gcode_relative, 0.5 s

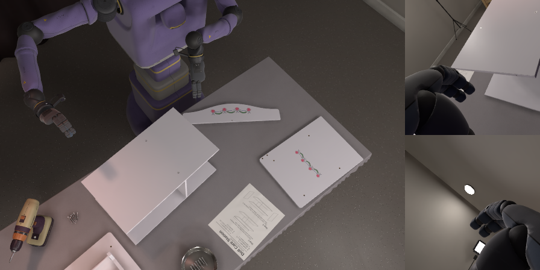R 486 -658 505, 87 8 -49, 49 2 87, 83, tips 17 -11 104, 26 92 107, 7 92 107. L 489 -119 320, -1 0 -100, -90 44 1, 83, tips 17 11 104, 26 -92 107, 7 -92 107. Camera 1208 -666 1641, -34 29 -89, 61 79 2

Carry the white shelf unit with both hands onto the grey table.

T1 G91 G1 X0.3 Y0.3 Z-46.5
T2 G91 G1 X0.9 Y0.5 Z-46.9
